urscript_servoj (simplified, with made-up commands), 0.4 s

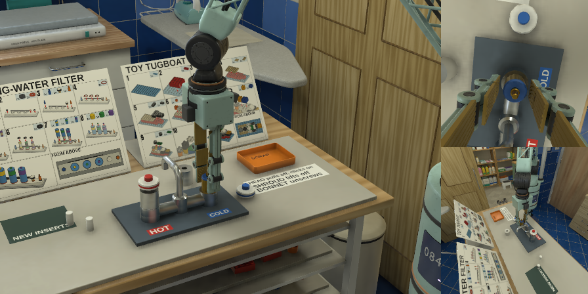R joints 43 35 120 0 24 138, 500 -443 96, 0 0 -100, 1 100 0, 50. Torso joints 151. Camera 1171 810 886, -44 -78 -44, -87 49 1
servoj([0.7545, 0.6147, 2.1023, -0.0059, 0.4267, 2.4052])
rq_move(183)
set_torso([0.151])

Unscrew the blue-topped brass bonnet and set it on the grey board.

servoj([0.7544, 0.6138, 2.1033, -0.0064, 0.4267, 2.4057])
rq_move(255)
